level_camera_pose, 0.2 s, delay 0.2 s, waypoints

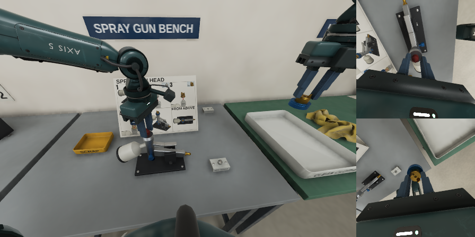R 356 140 305, -1 100 0, 96 1 -27, 28. L -105 268 295, 0 100 0, -35 0 -94, 26. Base. Camera 456, 0 60 80, 100 0 0
R589535326499600500596501473028 L474567324500600500465500406026 B500500500

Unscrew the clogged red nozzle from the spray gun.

R589535326500600500596500473000 L474567324500600500427500431026 B499500500
